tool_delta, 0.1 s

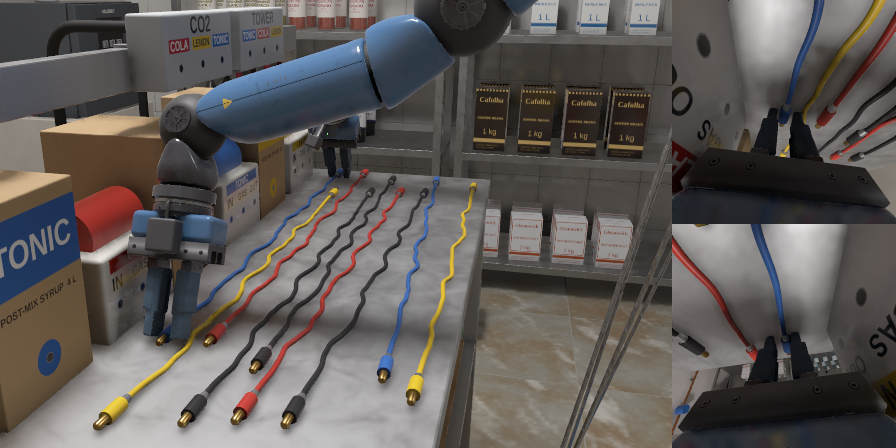R 8 347 1404, 11 91 41, -97 0 25, 21. L -184 347 690, -11 91 -41, 97 0 -25, 21. Base. Camera 364, 0 31 95, 100 0 0

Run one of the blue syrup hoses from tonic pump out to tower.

R500500500500500500500 L510499496 B500500500
